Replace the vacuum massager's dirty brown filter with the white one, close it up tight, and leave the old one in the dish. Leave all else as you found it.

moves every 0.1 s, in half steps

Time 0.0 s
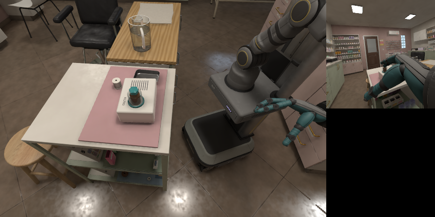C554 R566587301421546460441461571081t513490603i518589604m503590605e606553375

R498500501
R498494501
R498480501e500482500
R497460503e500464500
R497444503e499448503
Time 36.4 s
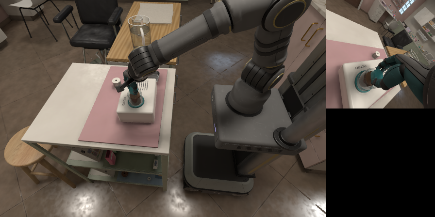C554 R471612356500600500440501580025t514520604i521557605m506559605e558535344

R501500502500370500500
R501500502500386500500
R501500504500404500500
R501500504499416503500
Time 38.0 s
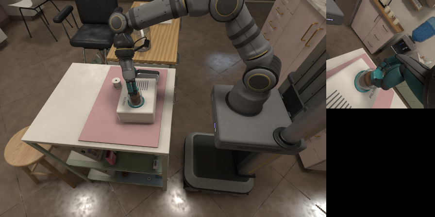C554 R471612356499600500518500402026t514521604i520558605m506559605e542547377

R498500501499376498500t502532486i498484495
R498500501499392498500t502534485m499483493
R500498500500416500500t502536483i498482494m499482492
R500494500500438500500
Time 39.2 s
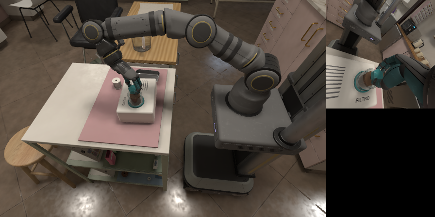C554 R471611356500600500577500436025t514521604i520558605m505559605e526564371

R500466500500544500500
R499462503500554500500
R494464506500562500500
R487472511500564500500
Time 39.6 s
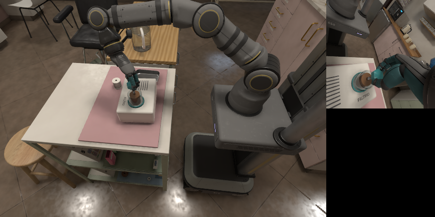C554 R470605357500600500552500414025t513521604i520558605m505560605e531558374

R469490521500570500500
R452508532498574501500
R431530545498580501500
R417546555498584501500
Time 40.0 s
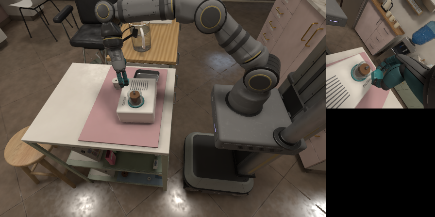C554 R463606361500600500515500401025t513521604i520558605m505560605e533557377

R409558560500586500500
R407566560500586500500
R411578559501580502500
R419590554501570502500
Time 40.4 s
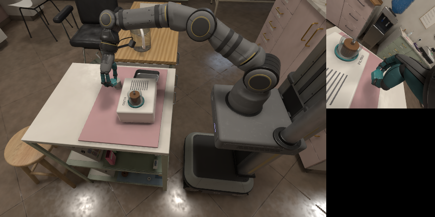C554 R447617371501600499464500407025t513521604i520558605m505560605e529565380

R436604542501556502500
R453610529501540502500
R472602518503524501500
R486582509503512501500
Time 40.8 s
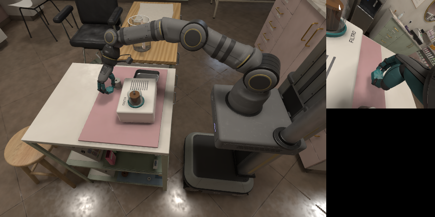C554 R438637378501600499439500421025t513521604i520558605m505560605e526574382

R494554502
R500530500
R500512500
hold
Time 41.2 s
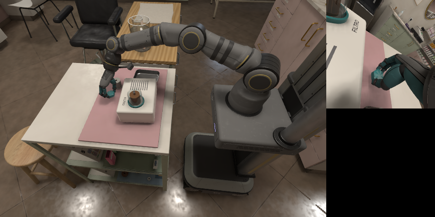C554 R438642378500600500438500421025t513521604i520558605m505560605e525577382

hold
hold
R501512497t501529488i498487496m501486494
R503524497t500524492i498489497m501488496
R503532497t500520494i499491498m500490497
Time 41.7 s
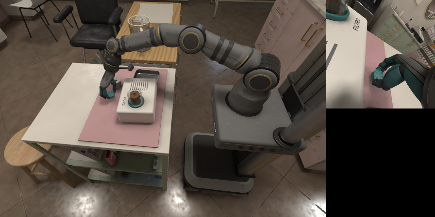C554 R438644378500600500438500421026t511521604i520558605m506560605e525577382

R502526499t502517495i499492498m500491497
R500516500t502516495i499493498
R500506500t503515496i499494499
Rt502514497m499492498
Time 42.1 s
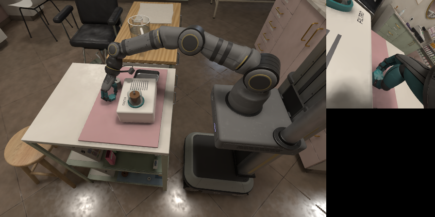C554 R438648377500600500438500421027t511520604i520558605m507561605e524579382

Rt502513497i499494499
Rt502513497i499495499
Rt502510498i499496499m500494498
R500500500500498500500t500503500i500499500m500498500
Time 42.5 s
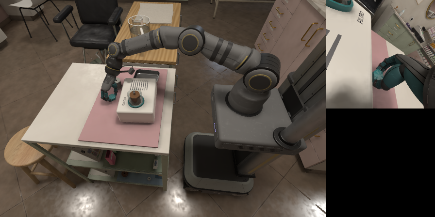C554 R438648377500600500438500421027t512520604i520559605m506561605e524579382

Rt499500500i500501500m500501500
R500498500t499499500m500502500
R500494500500502500500t500499500i500502500m500502500
R500478500t500498500i500503500m500502500
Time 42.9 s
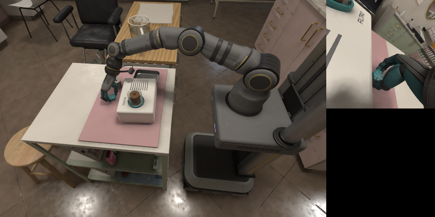C554 R438647377500600500439500421031t511518604i520560605m506563605e524579382

R502456499t500494500i500506500m500505500
R506424498501500502500t501489500i500511500m500510500
R511400494501500504500t501486500i500514500m500514500
R523386488505500507500t501484500i500516500m500516500
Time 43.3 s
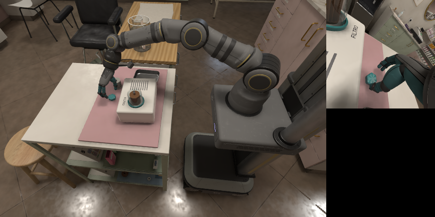C554 R438637377499600501438500421052t512508605i520571606m506572606e527572382

R538386476508500512500m500510500
R558396465512502517500
R574410453516502522500
R589428445519502525500
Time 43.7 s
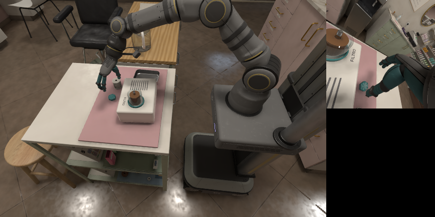C554 R446618372489599507437499422074t512496605i520582606m506582606e540550379

R597444438522500526500
R601456437524502526500
R599464438522502526500
R584476449518502521500
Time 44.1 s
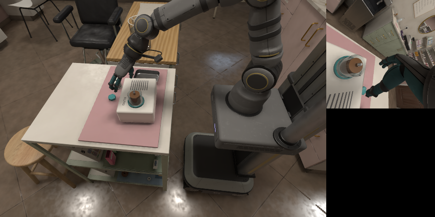C554 R463608361473594521437499423074t512496605i520582606m506582606e562533368

R563490463514500516500
R536502481509500507500
R516508492
R504508499
